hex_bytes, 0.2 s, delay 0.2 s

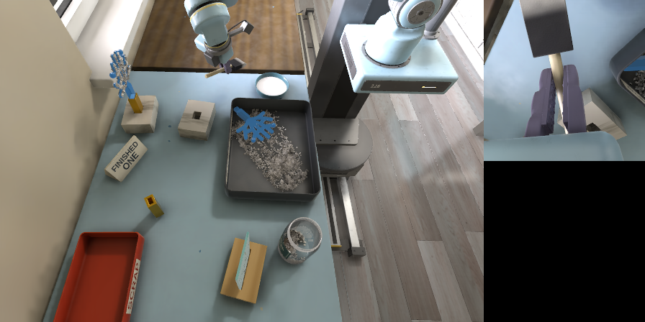R -39 513 614, 17 96 20, 75 0 -66, 9. Base. Camera 614, 1 86 51, 100 -1 0

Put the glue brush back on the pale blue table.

82979B82C8FC8534C7FFF800800800
